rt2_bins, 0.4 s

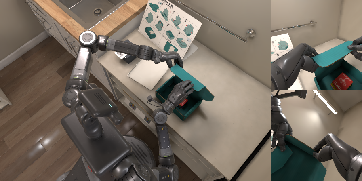R 532 -31 1021, 96 6 -28, 28 2 96, 1, tips 14 35 124, 21 51 126, 6 53 123, -13 53 121, -27 49 109. L 587 79 974, 15 -58 -80, -95 14 -27, 0, tips 16 -35 122, 22 -53 123, 4 -47 126, -13 -47 122, -28 -49 109. Base. Camera 65 -318 1979, 22 40 -89, 78 -63 -9

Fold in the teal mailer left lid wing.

0 128 128 128 128 128 128 159 128 115 129 128 145 126 127 142 129 128 141 128 128 145 129 128 128 128 128 128 128 255 128 128 128 128 128 128 128 128 128 128 128 128 128 128 128 128 128 128
